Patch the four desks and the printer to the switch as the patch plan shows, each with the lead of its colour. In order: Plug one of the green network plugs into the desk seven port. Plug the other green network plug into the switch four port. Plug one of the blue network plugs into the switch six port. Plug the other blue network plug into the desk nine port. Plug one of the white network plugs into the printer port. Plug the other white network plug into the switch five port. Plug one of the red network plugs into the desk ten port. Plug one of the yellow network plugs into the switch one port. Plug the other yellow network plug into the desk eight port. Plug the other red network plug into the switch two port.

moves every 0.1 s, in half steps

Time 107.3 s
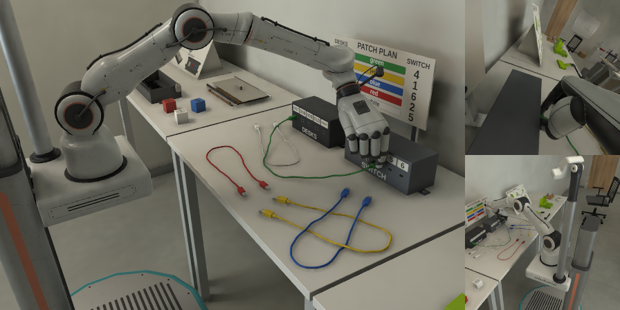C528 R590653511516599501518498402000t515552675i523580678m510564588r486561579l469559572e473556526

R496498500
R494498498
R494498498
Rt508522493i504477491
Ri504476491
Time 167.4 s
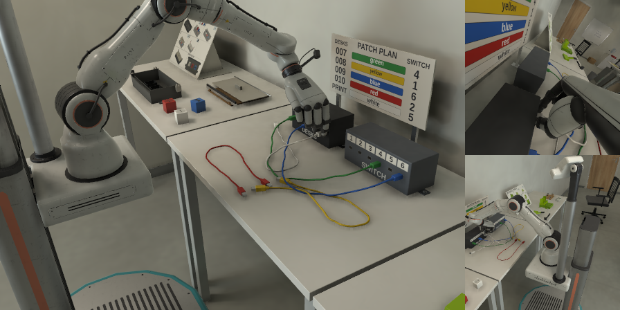C528 R561653567516599503532498405000t520553675i529582679m509564589r486561579l469559572e456543548

Rt500499500i501500500
R498494500i501501500
R498490498t500498500i501501500
R498488498t500498500i500501500
Rt501495500i500504499m500499502r500499502l500499502
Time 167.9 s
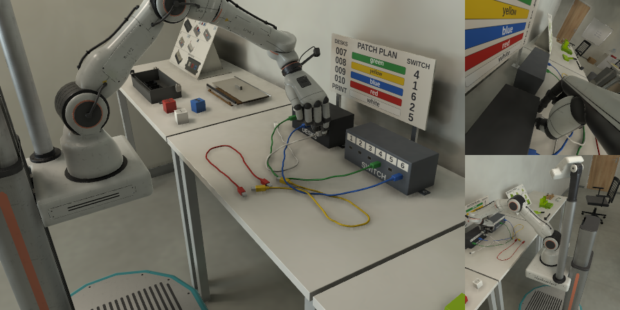C528 R561651567516599503533498406002t520551676i529584679m509564589r486561579l469559572e455543547

Ri496504499m500499508
Rt501496501m500497510r500497509l501497507
Rt501497501i495501500m499498510r500498506l501498505
R498496498t501495501i496504500m499500508r500497506l501498508
R488482494t501490500i497509500r500498505l501499506
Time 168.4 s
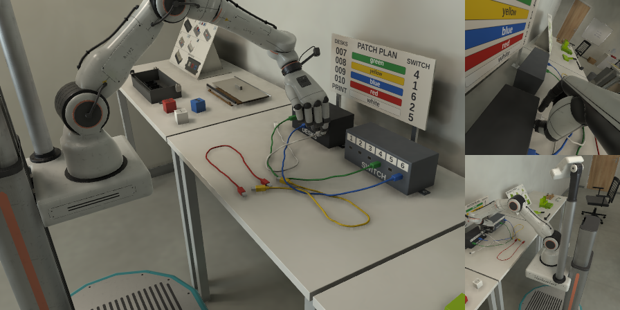C528 R561651567515599503533498406010t521544676i524589678m509561602r486558587l469556579e455543547

R478464494500496498500i498508500m500501503l501499505
R470450506500486498500t500494500m500500502r500500503
R464448520500476502500r500501502
R462454528500468502500r500501502l500500501
R464462530500464502500r500501502
